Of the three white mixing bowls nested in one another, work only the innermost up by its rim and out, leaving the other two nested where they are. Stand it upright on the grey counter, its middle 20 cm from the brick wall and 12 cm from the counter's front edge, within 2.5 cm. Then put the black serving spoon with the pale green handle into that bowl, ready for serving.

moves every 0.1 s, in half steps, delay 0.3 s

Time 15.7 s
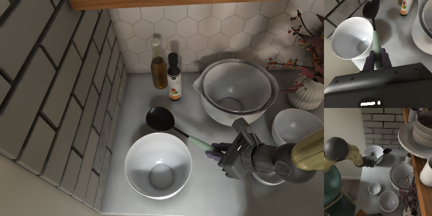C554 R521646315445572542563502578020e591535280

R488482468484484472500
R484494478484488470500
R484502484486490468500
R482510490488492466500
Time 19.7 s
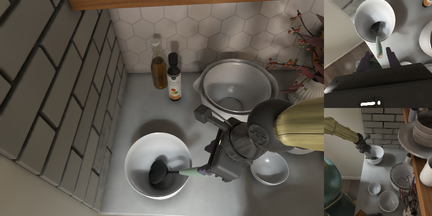C554 R514625300466593515539500592046e575517251

hold
hold
hold
hold
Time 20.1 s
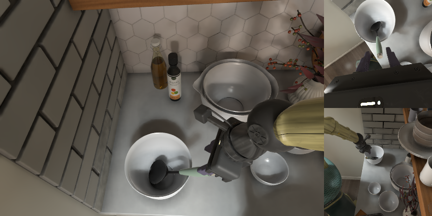C554 R514625300466593515539500592046e575517251

done
